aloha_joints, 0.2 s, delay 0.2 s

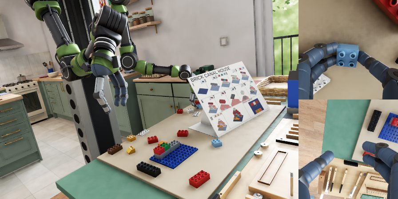R joints 4 21 95 -37 -97 -124, 600 -319 316, 0 0 -100, -33 94 0, 45, tips 0 -32 145, 12 30 146, -12 31 146. L joints 36 -8 84 -21 -40 -148, 369 462 35, 0 0 -100, 55 84 0, 25, tips 0 20 144, 12 -22 147, -12 -22 147. Torso joints 813. Base. Camera 1103 -653 467, -70 66 -25, 71 69 -17
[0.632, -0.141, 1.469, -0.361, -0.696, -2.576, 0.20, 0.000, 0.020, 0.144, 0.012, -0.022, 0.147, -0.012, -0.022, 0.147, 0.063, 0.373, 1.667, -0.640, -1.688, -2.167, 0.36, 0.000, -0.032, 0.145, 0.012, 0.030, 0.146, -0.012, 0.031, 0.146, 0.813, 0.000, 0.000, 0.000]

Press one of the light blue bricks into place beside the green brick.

[0.423, -0.250, 1.673, -0.392, -0.816, -2.513, 0.08, 0.000, -0.003, 0.134, 0.012, -0.001, 0.139, -0.012, -0.001, 0.139, 0.063, 0.373, 1.667, -0.640, -1.688, -2.167, 0.36, 0.000, -0.032, 0.145, 0.012, 0.030, 0.146, -0.012, 0.031, 0.146, 0.813, 0.000, 0.000, 0.000]
